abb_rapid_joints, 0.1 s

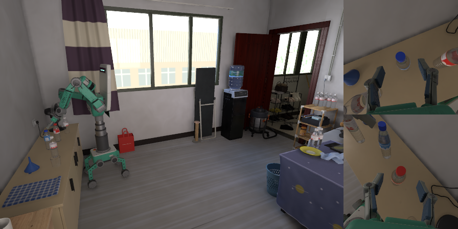R joints 109 24 74 125 57 61 82, 462 -4 924, 55 36 -75, 54 -84 0, 77. L joints 150 -2 3 123 139 -17 26, 547 217 924, 62 -23 -75, -35 -94 -1, 77. Torso joints 221. Base. Camera 424 2490 1621, -50 -81 -29, -85 53 -1
T_ROB_R: MoveAbsJ [108.9,23.9,74.3,124.9,57.1,61.1,81.6], vmax, fine, tool0;
T_ROB_R: g_MoveTo 76.7;
T_ROB_L: MoveAbsJ [150.4,-1.6,2.9,123.1,139.3,-16.9,26.1], vmax, fine, tool0;
T_ROB_L: g_MoveTo 77.1;
Set_torso [221.3];
Set_base [0.0,0.0,0.0];

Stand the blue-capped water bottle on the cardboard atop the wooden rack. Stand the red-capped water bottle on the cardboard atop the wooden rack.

T_ROB_R: MoveAbsJ [108.8,23.7,74.3,124.8,57.2,61.0,81.6], vmax, fine, tool0;
T_ROB_R: g_MoveTo 67.7;
T_ROB_L: MoveAbsJ [150.3,-1.4,2.9,123.0,139.2,-16.9,26.0], vmax, fine, tool0;
T_ROB_L: g_MoveTo 67.1;
